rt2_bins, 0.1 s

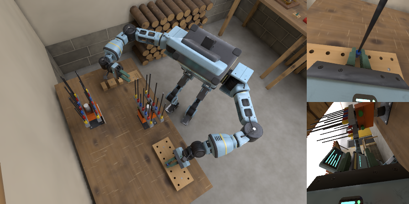R 493 -321 938, -7 100 0, 0 0 -100, 44. L 737 218 807, 73 -38 -57, -46 -89 0, 14. Base. Camera 948 181 1876, -40 -25 -88, -63 78 7

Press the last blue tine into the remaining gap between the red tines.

0 128 128 128 128 128 128 153 127 127 138 128 128 128 255 128 128 128
